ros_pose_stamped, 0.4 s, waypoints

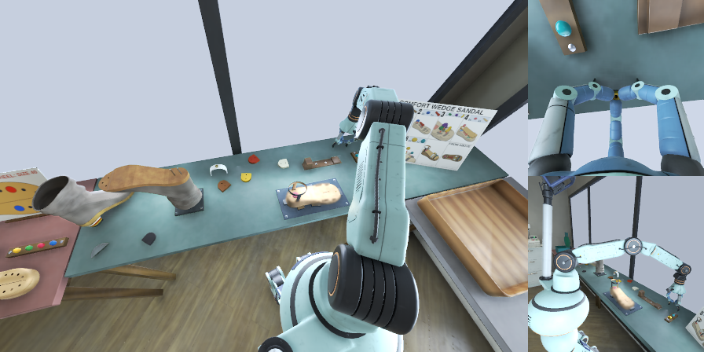R 494 -450 38, 0 0 -100, 75 66 0, 9, tips 0 -12 133, 11 6 133, -11 6 134. Base. Camera 37 184 717, 51 -21 -84, -38 -93 0
pose: {position: {x: 0.4944, y: -0.4498, z: 0.0381}, orientation: {x: -0.411, y: -0.912, z: -0.001, w: 0.002}}
gripper: {position: 0.0087}
thumb: {thumb_x: 0.0000, thumb_y: -0.0120, thumb_z: 0.1327}
index: {index_x: 0.0113, index_y: 0.0061, index_z: 0.1328}
middle: {middle_x: -0.0107, middle_y: 0.0060, middle_z: 0.1337}
base: {forward: 0.0000, left: 0.0000, turn_left: 0.000}

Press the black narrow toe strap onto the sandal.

pose: {position: {x: 0.4945, y: -0.4497, z: 0.0366}, orientation: {x: -0.411, y: -0.912, z: -0.002, w: 0.002}}
gripper: {position: 0.0000}
thumb: {thumb_x: 0.0000, thumb_y: -0.0102, thumb_z: 0.1299}
index: {index_x: 0.0070, index_y: 0.0039, index_z: 0.1291}
middle: {middle_x: -0.0058, middle_y: 0.0031, middle_z: 0.1291}
base: {forward: 0.0000, left: 0.0001, turn_left: 0.000}
